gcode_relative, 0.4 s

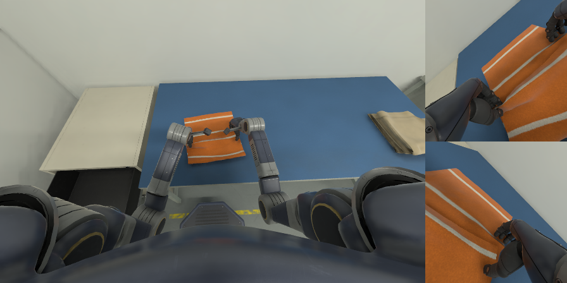R 533 -146 230, -1 0 -100, 98 21 -1, 68, tips 15 4 125, 21 86 126, 4 88 125, -12 82 122, -28 83 109. L 457 93 265, -14 -1 -99, -98 -10 14, 1, tips 14 -35 125, 22 -51 126, 3 -51 125, -12 -47 122, -27 -49 109. Base. Head -3 60. Camera 98 -3 904, 49 -3 -87, -5 -100 0

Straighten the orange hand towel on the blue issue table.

T1 G91 G1 X0.0 Y0.0 Z0.0 A0.0 B0.0 C0.0 S65.8
T2 G91 G1 X-1.0 Y-0.2 Z-17.4 A0.0 B0.0 C0.0 S0.0
